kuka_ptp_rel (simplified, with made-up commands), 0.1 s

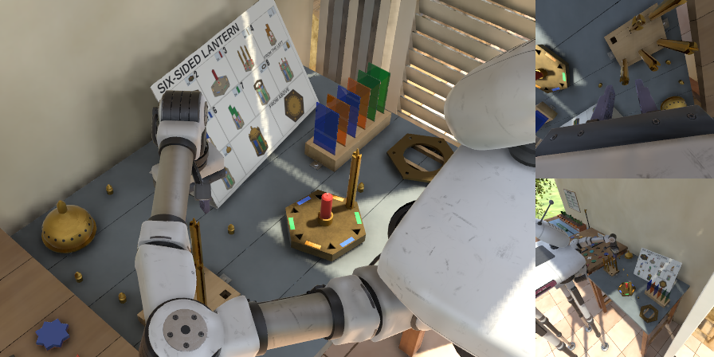R joints -65 98 76 118 76 99 144, 654 36 209, 0 0 -100, 33 94 0, 36. Torso joints 629. Base. Camera 74 600 1123, 41 -56 -72, -80 -60 1

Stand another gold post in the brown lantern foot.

PTP_REL {A1 -0.05, A2 -0.53, A3 0.77, A4 0.30, A5 0.79, A6 -0.47, A7 -0.02}
